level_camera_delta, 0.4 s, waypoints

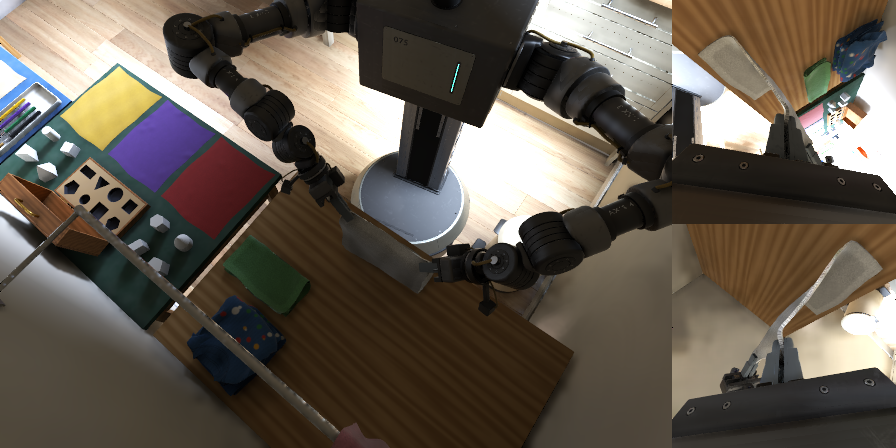R -41 875 374, 52 69 -51, -4 61 79, 3. L 131 873 243, -59 78 23, -80 -53 -27, 3. Base. Camera 1949, -7 93 37, 100 8 0

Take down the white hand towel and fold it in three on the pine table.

R423602398493500505499 L422602398493499505499 B500500500
